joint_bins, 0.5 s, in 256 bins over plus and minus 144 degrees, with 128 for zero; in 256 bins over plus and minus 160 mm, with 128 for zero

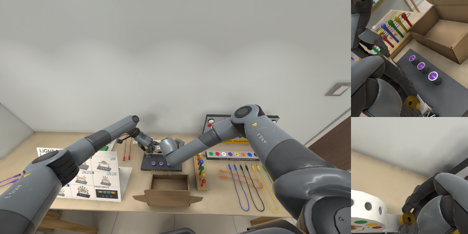R joints 75 34 -113 98 43 -76 142, 543 -88 111, -1 0 -100, 76 -65 0, 17, tips 16 30 123, 25 64 124, 6 64 124, -13 40 64. L joints 58 31 -66 56 109 -71 -91, 580 97 112, 0 -1 -100, 40 92 -1, 18, tips 17 -28 124, 25 -63 125, 6 -63 124, -13 -40 65. Torso joints 820. Base. Camera 132 -14 782, 73 -13 -67, -17 -99 0

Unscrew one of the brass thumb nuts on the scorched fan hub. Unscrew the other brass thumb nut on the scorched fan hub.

131 137 119 132 106 153 110 5 128 128 128 128 128 128 128 128 128 128 128 126 123 142 121 154 112 158 177 6 128 125 126 128 131 126 128 131 127 128 128 125 128 128 128 128
